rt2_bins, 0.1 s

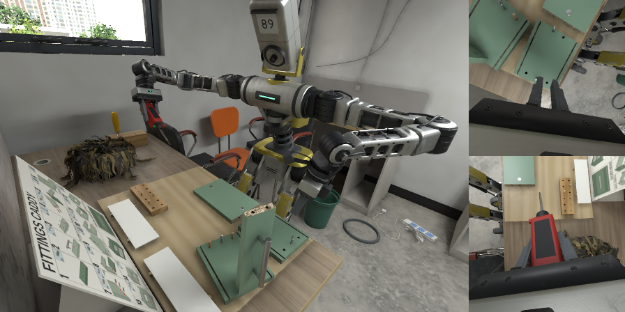R 422 -341 242, 14 47 -87, 98 8 20, 42. L 352 313 132, 5 -26 -97, -98 -18 0, 17. Base. Camera 869 530 533, -67 -60 -43, -69 72 6

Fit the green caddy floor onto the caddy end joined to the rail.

0 126 114 128 131 134 116 181 128 128 128 128 128 128 216 128 128 128
